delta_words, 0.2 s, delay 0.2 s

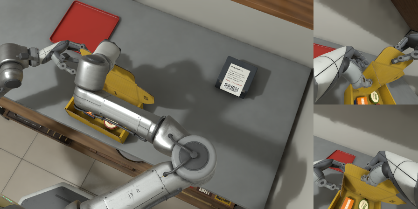R -187 997 542, -27 95 15, 48 0 88, 0, tips 17 42 134, 25 54 136, 7 55 134, -12 55 131. L -259 1073 570, 82 41 -41, -45 0 -89, 49, tips 13 -18 134, 25 -84 136, 6 -84 135, -11 -84 131. Base. Camera 1253, -1 93 37, 100 1 0

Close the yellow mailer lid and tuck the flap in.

R down 7 tipaway 0 open 1t505542476i492474486m498491495r501493497 L right 39 away 11 ccw 2 open 4t500504500i500501500m500500500 B500500500
